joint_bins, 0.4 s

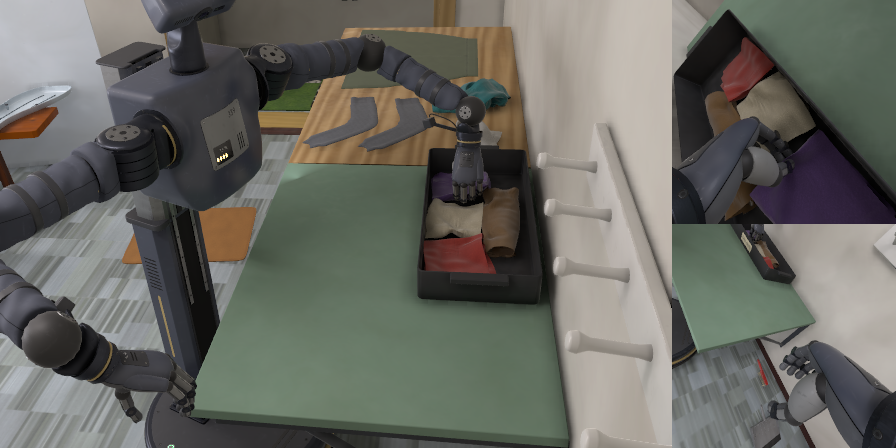R joints 85 100 -87 88 126 -75 -72, 383 -543 201, 0 0 -100, 57 82 0, 49, tips 15 15 124, 21 79 125, 4 79 125, -13 80 122, -28 82 110. L joints 62 74 -81 82 102 -64 -69, 458 477 34, -11 32 -94, -30 89 34, 1, tips 17 -40 123, 21 -56 125, 5 -56 124, -13 -52 122, -28 -53 109. Torso joints 702. Base. Camera 1043 -1032 1019, -45 70 -55, 86 51 -6

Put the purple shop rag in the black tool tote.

128 128 128 128 128 128 128 130 128 128 128 128 128 128 128 128 128 128 128 128 128 128 128 127 128 129 127 132 129 125 0 128 128 128 128 128 128 128 128 128 128 128 128 128 127 128 128 128 128 128
